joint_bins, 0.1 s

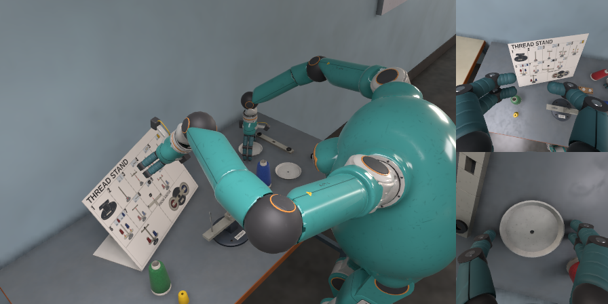R joints 77 54 -94 59 100 -59 -81, 553 -357 14, 1 0 -100, -19 98 0, 122, tips 0 -70 146, 12 69 146, -12 69 146. L joints 120 96 -94 117 -96 53 -47, 540 297 434, 70 -14 -70, -20 -98 0, 44, tips 0 31 129, 12 -30 131, -12 -30 130. Torso joints 472. Base. Camera -5 949 1088, 36 -71 -61, -91 -42 -5

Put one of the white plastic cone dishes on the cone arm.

128 128 128 128 128 128 128 247 128 128 128 128 128 128 128 128 128 128 128 128 128 128 128 128 90 128 128 128 128 128 128 128 128 128 128 128 128 128
